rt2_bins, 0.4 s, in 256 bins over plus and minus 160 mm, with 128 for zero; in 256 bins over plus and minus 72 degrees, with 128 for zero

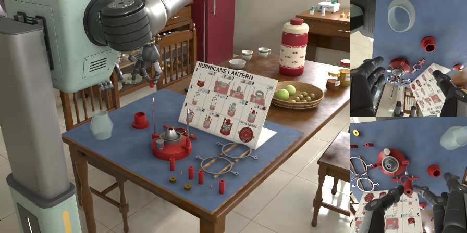R 471 84 308, 7 1 -100, 1 100 1, 13, tips 0 -17 145, 23 78 145, 0 14 146, -23 78 145. L 431 270 268, 13 -35 -93, 94 34 0, 104, tips 0 62 145, 23 -60 146, 0 -60 146, -23 -60 146. Base. Camera -575 -951 863, 68 59 -44, 65 -76 -3

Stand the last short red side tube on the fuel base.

0 127 125 107 128 128 127 255 128 128 128 128 128 128 128 128 128 128 128 128 128 128 128 128 128 128 45 128 128 128 128 128 128 128 128 128 128 128 128 128 128 128
